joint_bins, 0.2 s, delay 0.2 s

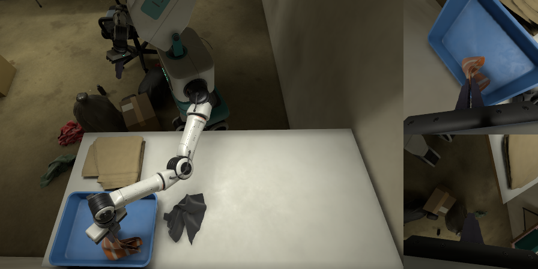R joints 100 56 -71 138 90 -101 -40, 383 -200 1020, 42 0 -91, 78 50 36, 0. L joints 72 52 -30 57 -136 99 110, 581 603 984, 30 20 -93, -77 -52 -36, 5. Torso joints 310. Base. Camera 232 785 1869, -14 -46 -88, -92 38 -5

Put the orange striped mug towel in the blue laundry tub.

128 128 128 128 128 128 128 0 108 137 142 145 141 123 146 0 128 128 128 128
